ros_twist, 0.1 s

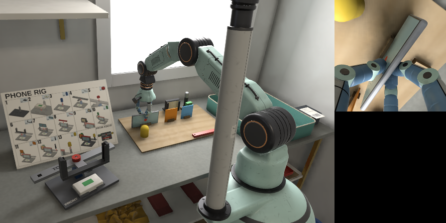R 638 88 70, 0 0 -100, 100 1 0, 2, tips 0 -14 146, 5 4 146, -6 5 145. Base. Camera -467 620 772, 75 -45 -48, -47 -88 8

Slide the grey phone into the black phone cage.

twist: {linear: {x: 0.000, y: 0.000, z: 0.000}, angular: {x: 0.00, y: 0.00, z: 0.00}}
gripper: {position: 0.026}
thumb: {thumb_x: 0.000, thumb_y: 0.000, thumb_z: 0.000}
index: {index_x: 0.000, index_y: 0.000, index_z: 0.000}
middle: {middle_x: 0.000, middle_y: 0.000, middle_z: 0.000}
cmd_vel: {linear: {x: 0.000, y: 0.000}, angular: {z: 0.00}}
